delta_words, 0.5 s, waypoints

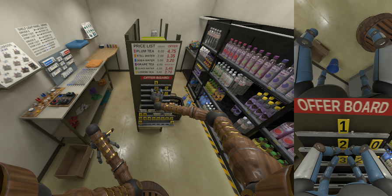R 101 694 841, 1 24 97, 72 67 -18, 34, tips 0 -25 175, 20 0 173, 5 29 176, -27 -6 176. L -356 874 324, 0 100 0, 100 0 0, 195, tips 0 110 179, 110 0 179, 0 -110 179, -110 0 179. Base. Head 0 43. Camera 972, 0 68 73, 100 0 0

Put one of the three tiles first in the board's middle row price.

R right 4 up 2 near 19 tipnear 1 open 18t500490503i515500506m494508502r490506502 L right 0 tipaway 0 B500500500 E500500
